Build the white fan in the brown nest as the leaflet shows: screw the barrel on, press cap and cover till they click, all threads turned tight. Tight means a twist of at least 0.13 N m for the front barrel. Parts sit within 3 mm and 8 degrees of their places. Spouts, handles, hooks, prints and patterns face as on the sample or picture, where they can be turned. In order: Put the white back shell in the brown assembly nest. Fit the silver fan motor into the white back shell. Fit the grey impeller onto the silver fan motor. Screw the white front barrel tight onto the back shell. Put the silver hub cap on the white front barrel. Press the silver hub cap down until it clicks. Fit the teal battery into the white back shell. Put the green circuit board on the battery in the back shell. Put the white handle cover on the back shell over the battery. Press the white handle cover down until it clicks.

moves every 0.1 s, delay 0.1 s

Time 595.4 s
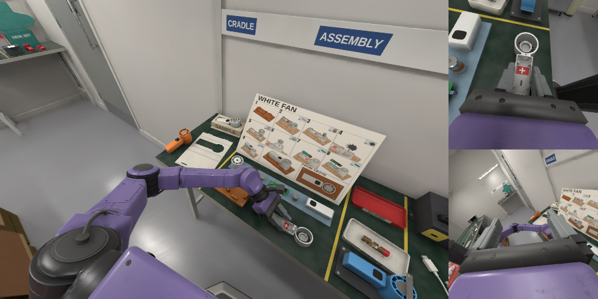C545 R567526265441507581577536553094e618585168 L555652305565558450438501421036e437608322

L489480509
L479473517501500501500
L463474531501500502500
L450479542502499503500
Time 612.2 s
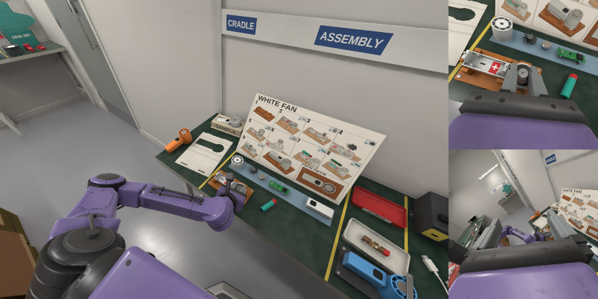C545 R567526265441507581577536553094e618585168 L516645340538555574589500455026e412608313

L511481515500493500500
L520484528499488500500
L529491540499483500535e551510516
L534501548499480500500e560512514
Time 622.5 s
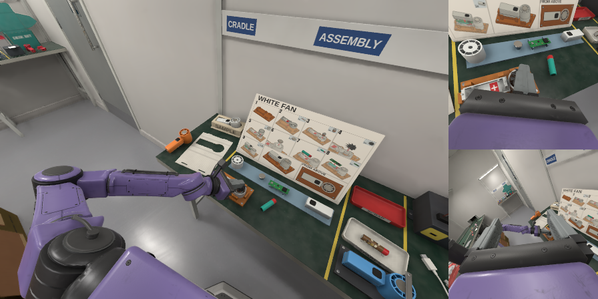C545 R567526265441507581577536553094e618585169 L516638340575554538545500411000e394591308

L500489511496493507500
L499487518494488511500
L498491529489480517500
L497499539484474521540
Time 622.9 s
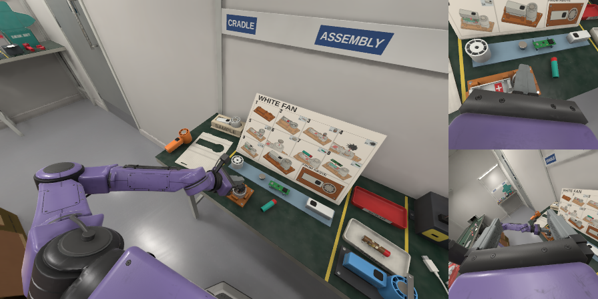C545 R567526265441507581577536553094e618585168 L516635344567562541553500415000e398590311

L496505544479470523540
L496508545476468523540e559502536
L496508544474467522533e562498533
L497508542472466520500
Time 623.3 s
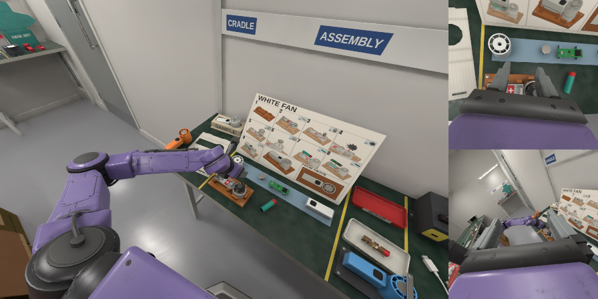C545 R567526265441507581577536553094e618585168 L515637357534585541578499437068e416591322

L498508541471466517500
L499510539470467514500
L500513533473471510500
L500515526478477506500
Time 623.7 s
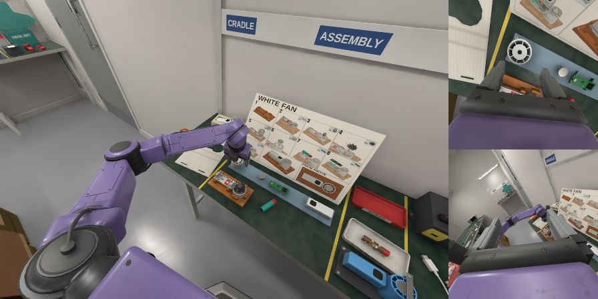C545 R567526265441507581577536553094e618585168 L514639371505599516596500470073e436588330

L500515516487485503500
L499512509493492501500
L499507504
L499504501
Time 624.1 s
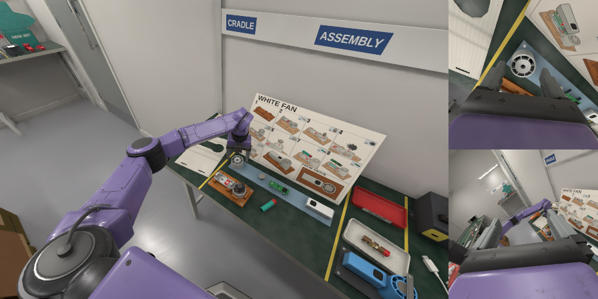C545 R567526265441507581577536553094e618585168 L514644376500600500599500487073e444588330

hold
hold
hold
hold
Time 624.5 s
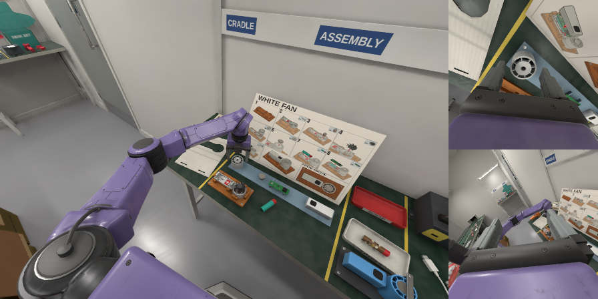C545 R567526265441507581577536553094e618585168 L514645376500600500599500487073e444588330

hold
L500506500500499500500
L500512500
L500515500
L500514500
hold
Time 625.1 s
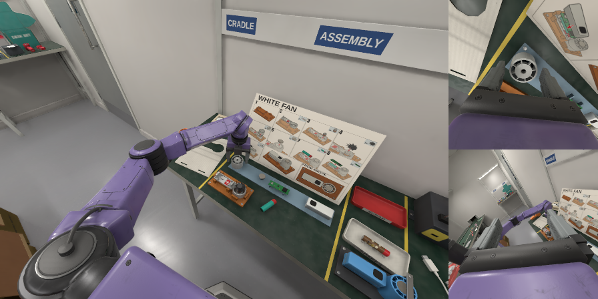C545 R567526265441507581577536553094e618585168 L514648376500600500599500488073e445590330

L500504500501500500480
hold
hold
hold
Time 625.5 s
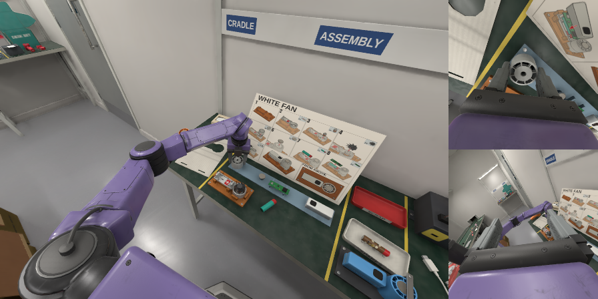C545 R567526265441507581577536553094e618585168 L514649377500600501599500488055e444591330

L500500500
L500497499500500500497
L500492497500499500500
L500483489500494500500
L500474478500488500500
L500469461500480500500
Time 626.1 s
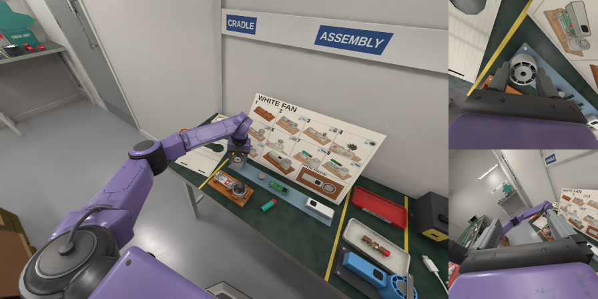C545 R567526265441507581577536553094e618585168 L514646375500600501600500492055e442589330

L500468447499473500500e478499498
L500470437499467500500e479503497
L500472434499465500500e482506496
L500479437499466500500
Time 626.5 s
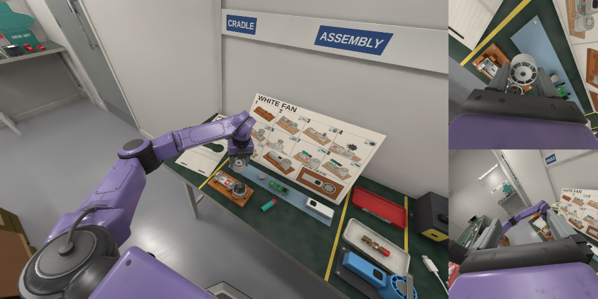C545 R567526265441507581577536553094e618585168 L515636358500600501598500522055e435590329

L500488444499470500500
L500500458499478500500
L500510472499485501500
L499514486
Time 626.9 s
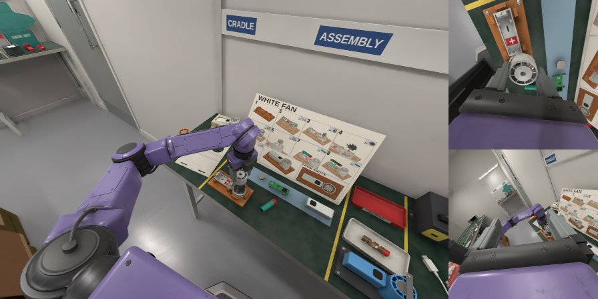C545 R567526265441507581577536553094e618585168 L515632341501600501586499551055e433593328

L500512493
L500507498
hold
L500501500
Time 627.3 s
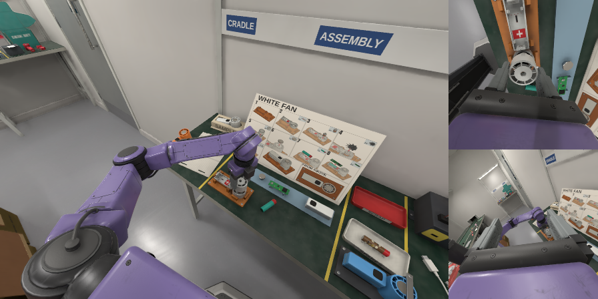C545 R567526265441507581577536553094e618585168 L515636338500600500584500555055e433594327

hold
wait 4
L500501500
L500503500500500499500
L500505501
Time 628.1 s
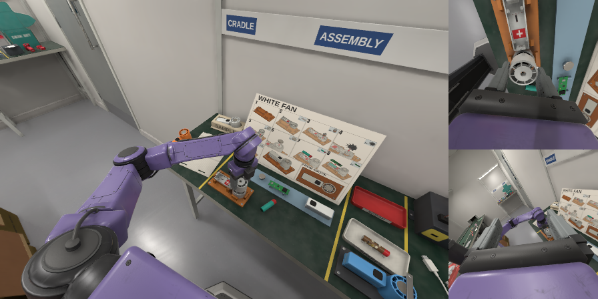C545 R567526265441507581577536553094e618585168 L515637338500600500584500555055e433595327

L500506501
L500506501
L499507500
L500507500
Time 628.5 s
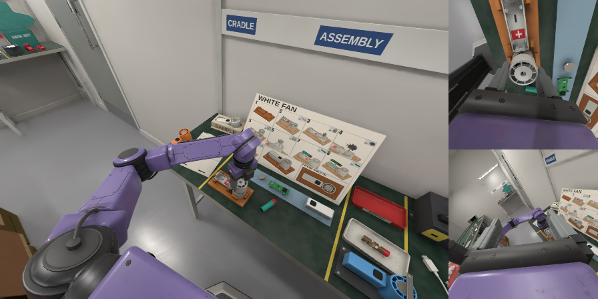C545 R567526265441507581577536553094e618585168 L515639339500600500584500555055e432596327

L500507500
L500506500
L500506500
L500505500
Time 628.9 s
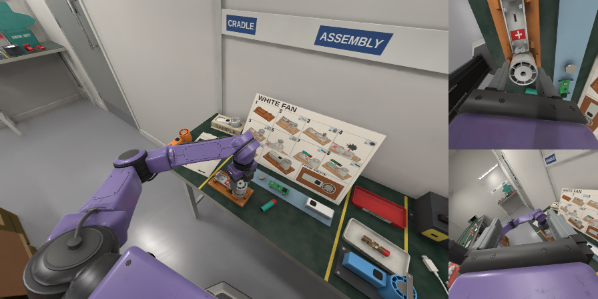C545 R567526265441507581577536553094e618585168 L515641339500600500584500555055e432597327

hold
hold
hold
L500501500500511500500
L500502500500525500500
